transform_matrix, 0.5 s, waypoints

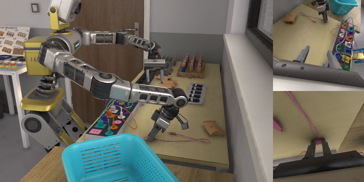R 464 -336 766, -49 11 -87, -22 -98 0, 22. L 500 7 898, 0 -73 -68, -100 0 1, 60. Base. Camera 405 -1307 1320, 0 94 -34, 100 0 0
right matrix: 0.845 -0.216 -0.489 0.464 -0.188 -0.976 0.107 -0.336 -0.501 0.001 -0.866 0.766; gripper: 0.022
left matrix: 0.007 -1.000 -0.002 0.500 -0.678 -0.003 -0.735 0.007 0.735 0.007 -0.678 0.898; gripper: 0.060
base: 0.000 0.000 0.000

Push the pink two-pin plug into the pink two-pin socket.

right matrix: 0.913 -0.088 -0.398 0.472 -0.078 -0.996 0.042 -0.332 -0.401 -0.007 -0.916 0.832; gripper: 0.000
left gripper: 0.070
